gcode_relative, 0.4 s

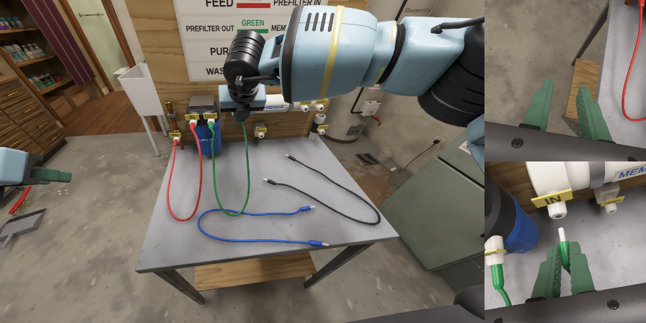R 667 -57 202, 57 0 -82, -1 -100 0, 11. L 467 336 201, 58 1 -82, 0 -100 -1, 28. Base. Head -7 43. Camera 214 -10 441, 73 -9 -68, -12 -99 0

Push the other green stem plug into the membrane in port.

T1 G91 G1 X2.0 Y-0.2 Z0.0 A0.0 B0.0 C0.0 S0.1
